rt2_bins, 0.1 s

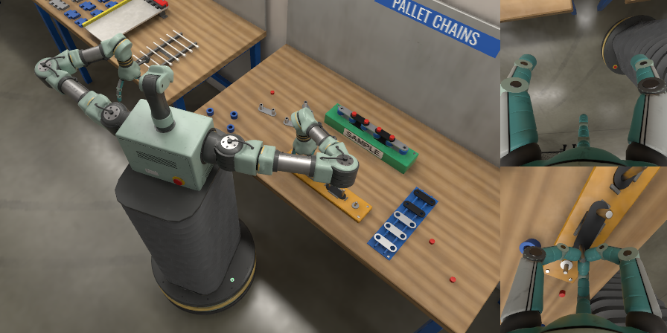R 285 -425 891, -7 -14 -99, -93 36 2, 4, tips 0 -13 132, 9 5 133, -7 4 132. L 331 360 1009, 0 0 -100, 0 -100 0, 142, tips 0 82 147, 71 -41 147, -71 -41 147. Base. Camera -678 -608 2294, 51 23 -83, 36 -93 -4

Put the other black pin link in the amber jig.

0 128 128 127 124 122 122 254 128 128 128 128 128 128 128 128 128 128 128 128 128 128 128 0 128 128 128 128 128 128 128 128 128 128 128 128
